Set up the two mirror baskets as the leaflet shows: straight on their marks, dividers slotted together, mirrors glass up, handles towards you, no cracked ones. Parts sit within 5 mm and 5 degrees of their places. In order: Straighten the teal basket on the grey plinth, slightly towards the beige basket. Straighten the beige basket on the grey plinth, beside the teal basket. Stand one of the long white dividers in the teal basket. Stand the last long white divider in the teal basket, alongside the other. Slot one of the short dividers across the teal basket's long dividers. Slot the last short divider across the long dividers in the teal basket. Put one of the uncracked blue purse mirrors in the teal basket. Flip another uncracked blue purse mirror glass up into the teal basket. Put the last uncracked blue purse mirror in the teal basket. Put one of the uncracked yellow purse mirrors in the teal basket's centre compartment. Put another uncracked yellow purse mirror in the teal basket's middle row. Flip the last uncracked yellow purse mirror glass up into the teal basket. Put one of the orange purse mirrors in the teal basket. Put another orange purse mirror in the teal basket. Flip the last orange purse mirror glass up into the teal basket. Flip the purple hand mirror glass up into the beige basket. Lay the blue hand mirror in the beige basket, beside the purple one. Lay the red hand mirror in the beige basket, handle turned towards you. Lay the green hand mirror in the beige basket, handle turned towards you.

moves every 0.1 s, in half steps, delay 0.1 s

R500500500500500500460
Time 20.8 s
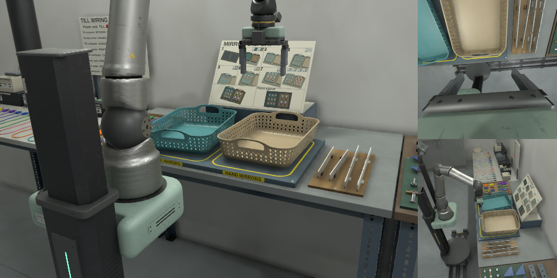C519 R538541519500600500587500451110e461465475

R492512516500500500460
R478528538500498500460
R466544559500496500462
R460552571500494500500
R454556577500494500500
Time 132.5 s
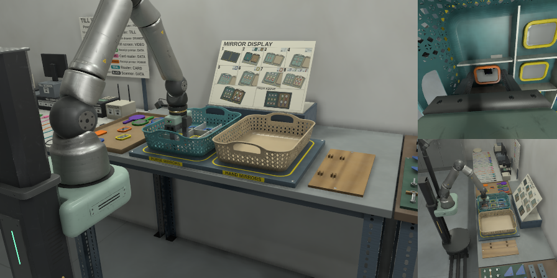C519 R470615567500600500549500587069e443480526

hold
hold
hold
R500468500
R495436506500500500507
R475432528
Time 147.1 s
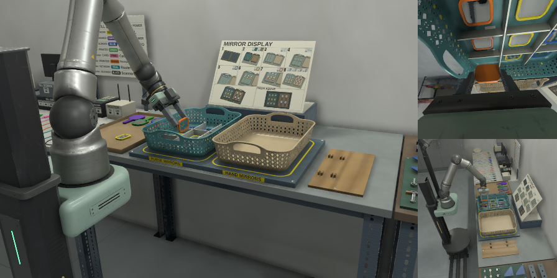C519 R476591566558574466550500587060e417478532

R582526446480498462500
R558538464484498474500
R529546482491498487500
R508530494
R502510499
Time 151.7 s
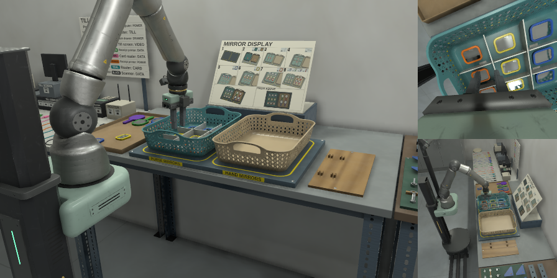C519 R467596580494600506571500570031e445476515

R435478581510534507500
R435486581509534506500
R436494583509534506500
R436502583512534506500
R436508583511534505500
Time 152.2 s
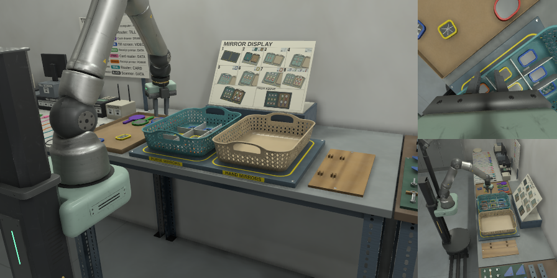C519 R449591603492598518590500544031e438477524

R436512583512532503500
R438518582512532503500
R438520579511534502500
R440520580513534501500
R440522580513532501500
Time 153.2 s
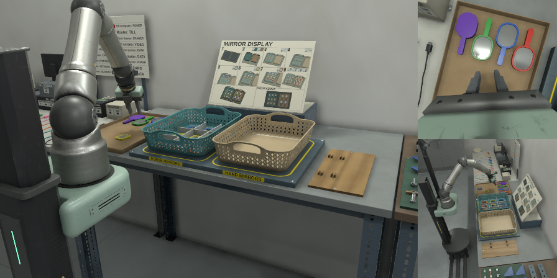C519 R414601648507592540598500480031e406494552

R441522579511534495500
R445524574511532495500
R461532552508522497500
R481538528506512498500
R495524511
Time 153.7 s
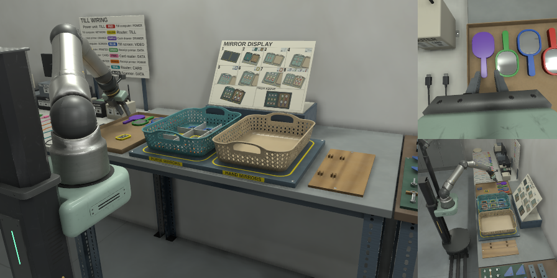C519 R399608668523587543588500453031e384516562

R497508502
hold
hold
hold
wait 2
R501502502508500494500
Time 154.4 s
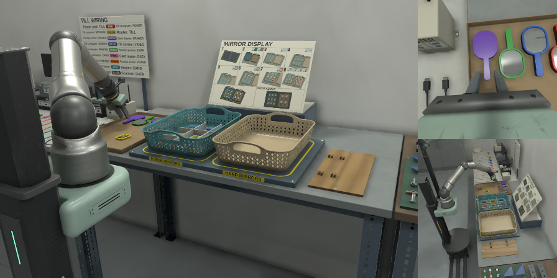C519 R399612669524586544587500451031e382519563

R501504502519502489500
R496506501525502487500
R498506501528500485500
R500510503526500484500
R498514501519500489500
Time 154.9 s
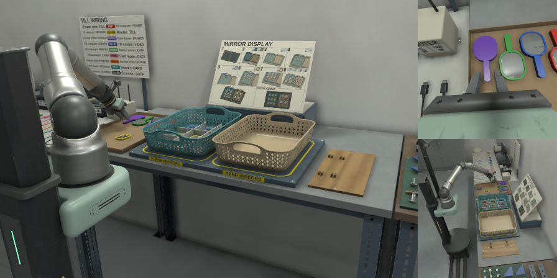C519 R399613670533575558587500451031e369522559

R500518500511500495500
R500520500
hold
hold
R499500498
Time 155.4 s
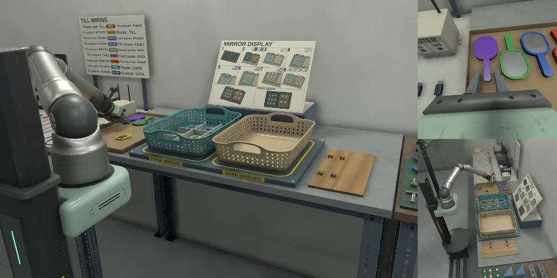C519 R399617670536567565587500451031e361529557

hold
R500500500500500500482
hold
hold
hold
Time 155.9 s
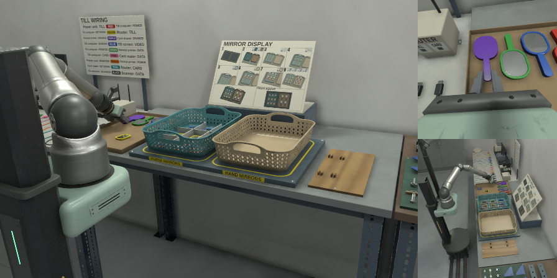C519 R399617670536567565587500451018e361529557

R500500500502500499494
hold
hold
hold
R503468498498502501500
R510436493496506501500
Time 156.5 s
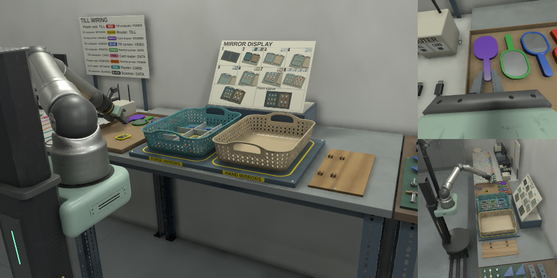C519 R399616670537567565587500451018e361528556

R532426472491518504500
R554434451485530511500
R567440439483536514500
R572444436482540516500
R573448433483542517500
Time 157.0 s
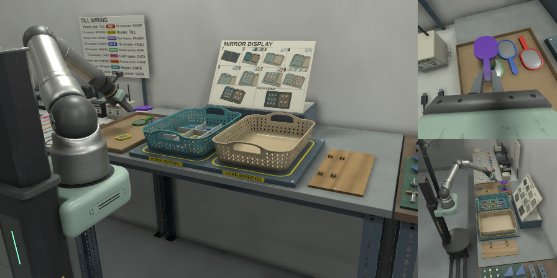C519 R411598658544577547573501431018e370509552

R571446434486542518500
R571446434486542518500
R571446434485542521500
R569448435489542523500
R568450434492542523500
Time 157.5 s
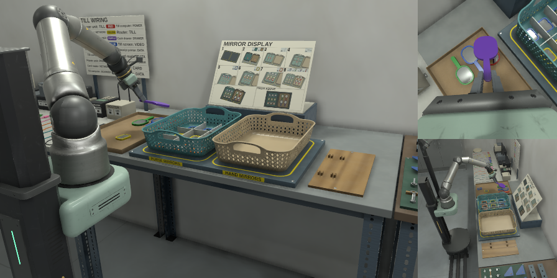C519 R429584642542588521544500410018e381499549

R570456433492542523500
R573462433493544525500
R574470432497546527500
R576476431500548527500e553478489
R576482431501548529500
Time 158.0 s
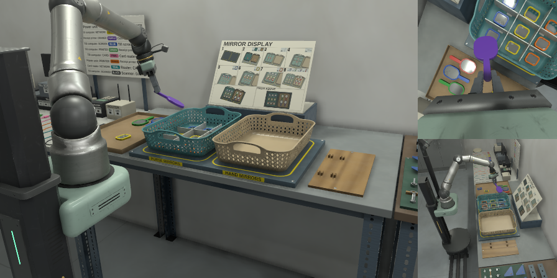C519 R448573623524597501503500400018e396489545

R573486433503546528500
R575484433507548527500
R575486433509548526500
R576486438512546523500
R576484438515546524500
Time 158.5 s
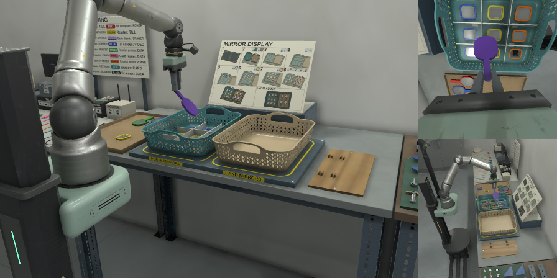C519 R469568604497600501458500409018e412483540

R578484437516548523500
R580484440517548520500
R578484441520546518500e543490474
R580482440522546516500e542490472
R582484439523546515500e543492471
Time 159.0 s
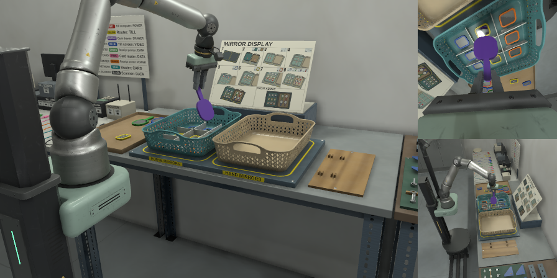C519 R491564587482596523422500438018e426479532

R583488440524548512500
R584492442526548509500
R584498442527546507500
R584506442526544506500
R584512442526544501500
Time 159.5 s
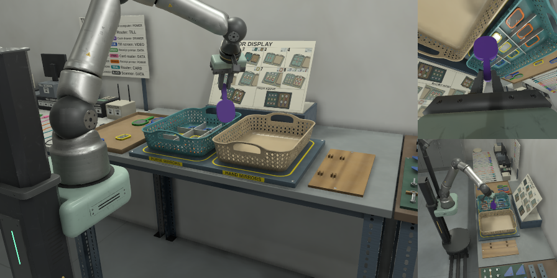C519 R514561570489584553402500479018e438477524

R584518442524544500500e539510489
R584524442526544499500e543516494
R582530443525544497500e546518492
R581530442524544495500e546518492
R580532443523542491500e547522493
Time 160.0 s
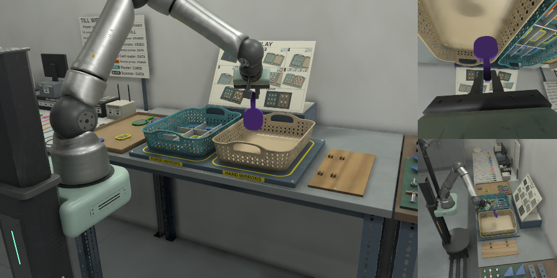C519 R540568552519566572403500525018e454482520

R575534446520538490500e546526496
R549542462515526494500e541530502
R524546482508514497500
R509530496
R500510500
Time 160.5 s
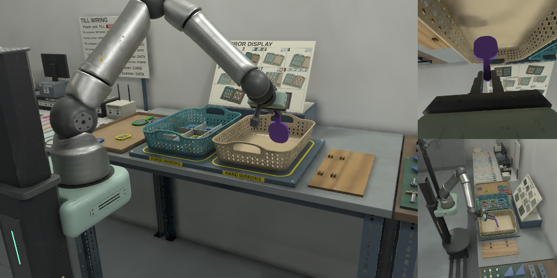C519 R554577542541554573413500548018e463488520

hold
hold
hold
hold
R499520498
R498538494
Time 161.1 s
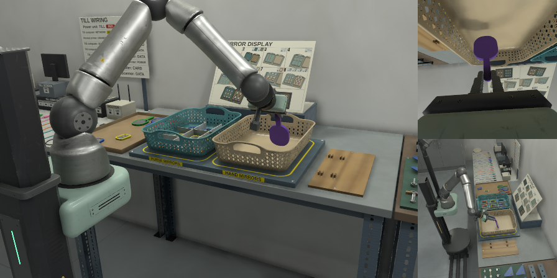C519 R554579542541555573413500549018e463489520

R490534480497500502500
R481520467491500504500
R478516459486500508500
R478524459481500511500
R479530461475500513500e492500513
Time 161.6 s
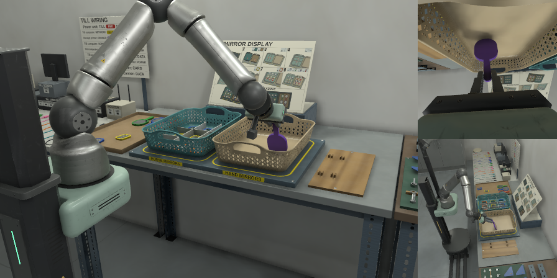C519 R550586535539561569413500549018e465490520

R477534465472500515500
R479538468472500515500
R483538466470500517500
R483538470467500519500
R486536473465500520500
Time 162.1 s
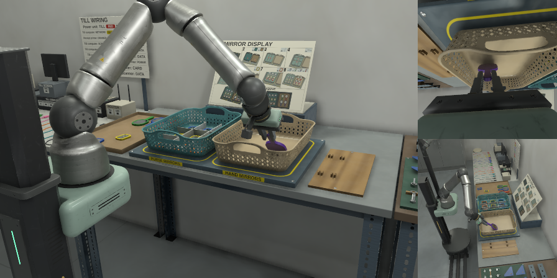C519 R545594526530579553413500549018e463491524

R489534478462500520500
R490532483462500520500e495542555
R491532487462500520500
R495532489461500521500
R495530489462500522500
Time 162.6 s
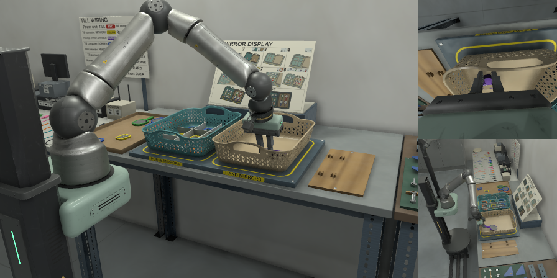C519 R541604520513597523413500548019e462500536

R494530492464500521500
R495530494462500520500
R496528495464500519500
R498524497470500517500
R499518498479500512500
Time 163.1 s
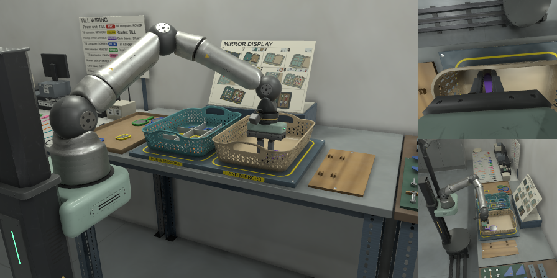C519 R540612517494599487413500548018e464518549

R499510498487500507500
hold
hold
hold
R502500503
R504500505
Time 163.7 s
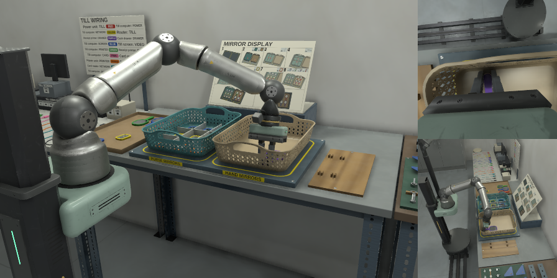C519 R540614517488597477413500548018e465524551

hold
R500500500500500500510
R500500500500500500506
hold
hold
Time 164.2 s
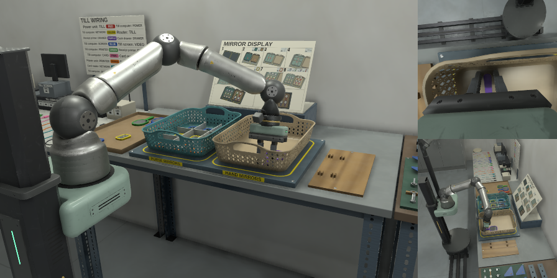C519 R540614518488597477412500548024e466524551

hold
hold
R500466500e493488500
R495434506500496500506e480468500
R476434532502480499500e454454508
R457450560504462499500e428450520
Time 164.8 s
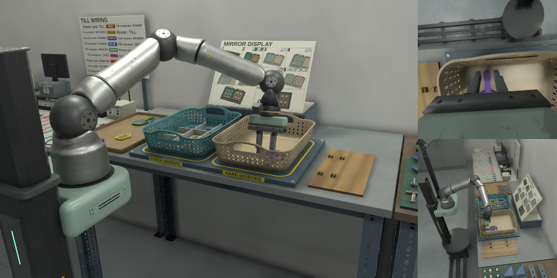C519 R539605519489597477411501545030e463521551

R443460575504452499500e416448521
R441466579503450500500
R441470582503448500500
R439472583504448499500
R438476584504448499500
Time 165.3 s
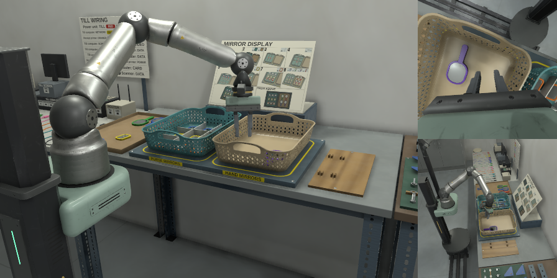C519 R524594541500598478400500500030e441507555

R438482584504446502500
R436488586504446502500
R436492586504448502500e440478492
R436498586504448502500
R435502588504446502500
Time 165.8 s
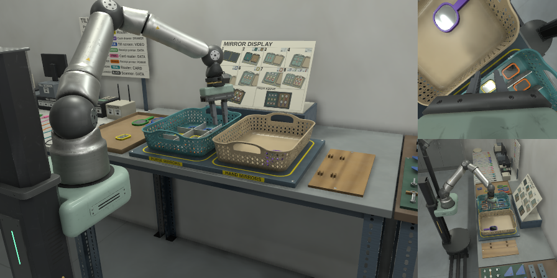C519 R506591565509598485413500450030e422497553

R435500588504446505500
R434500587504446505500
R436502586502446503500
R434502587502446503500
R433502588504446505500
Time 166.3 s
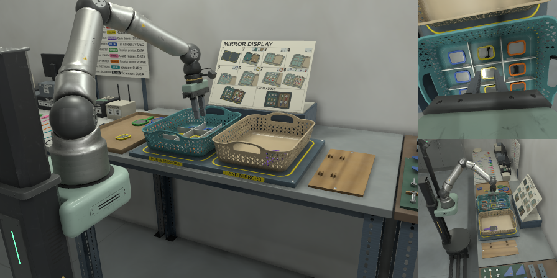C519 R488591589512599493451500413030e412493551

R433500585502446506500e482506506
R434500587501446504500
R433502588501446504500
R435502584501446504500
R433506585501446504500
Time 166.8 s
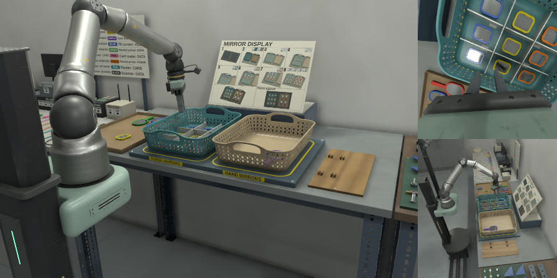C519 R469591613509600500502500400030e408495552

R433512585499448506500
R435518584499448506500
R435526581499448506500
R436534578499450506500
R438540579498450504500
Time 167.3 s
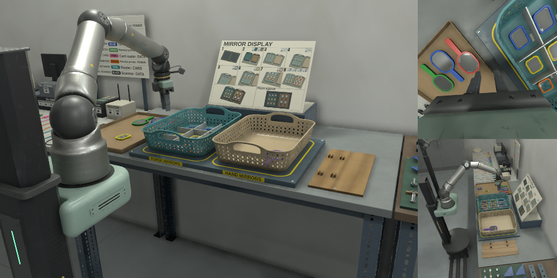C519 R450596637504600502551499414030e409504560

R440542578500450503500e503574542
R439544576500450503500e503586542
R441544572498454504500
R460548551498468501500
R478548528500482500500
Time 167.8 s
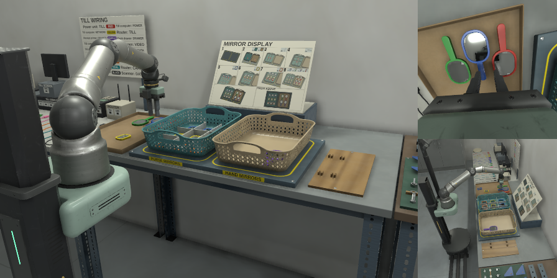C519 R434608657501600500584499445030e411527571

R491528511501492502500
R499510506
hold
R500500500
hold
